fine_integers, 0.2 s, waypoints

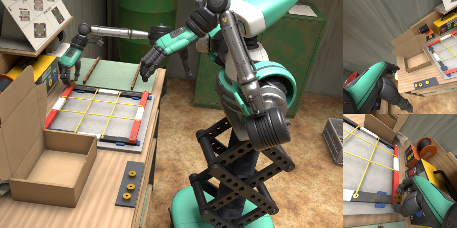R 698 -280 922, 1 0 -100, 62 78 0, 31, tips 15 24 125, 23 70 125, 7 69 125, -10 40 66, -21 39 59. L 412 323 1268, 0 0 -100, -100 0 0, 96, tips 15 12 123, 21 -106 124, 4 -106 125, -13 -107 122, -28 -104 102. Base. Camera 589 1151 1701, -20 -81 -55, -98 18 9
69843,-27984,92160,10306,29554,0,3095,1498,2364,12472,2335,6981,12508,652,6938,12499,-980,3995,6602,-2143,3891,5922,41235,32301,126811,22213,-22209,49,9600,1502,1201,12308,2111,-10566,12423,398,-10620,12530,-1255,-10691,12154,-2814,-10439,10221,0,0,0

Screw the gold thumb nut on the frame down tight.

69984,-28041,92071,10929,29336,-2,2062,1498,2964,12372,2335,6631,12508,652,6538,12499,-982,3994,6584,-2119,3894,5926,41251,32342,126829,22213,-22214,-21,9600,1502,1201,12308,2111,-10566,12423,398,-10620,12530,-1255,-10691,12154,-2814,-10439,10221,28,-31,7
